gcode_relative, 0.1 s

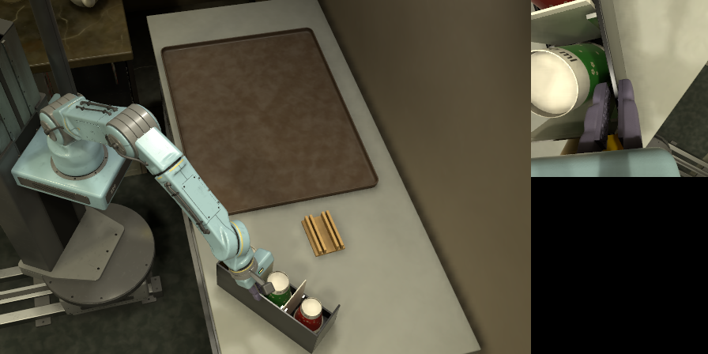R 703 -289 945, 45 -16 -88, -34 -94 0, 10. Base. Camera 831 -904 2335, -12 56 -82, 96 29 5

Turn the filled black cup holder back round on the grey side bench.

G91 G1 X0.0 Y0.0 Z0.0 A0.0 B0.0 C0.0 S19.7
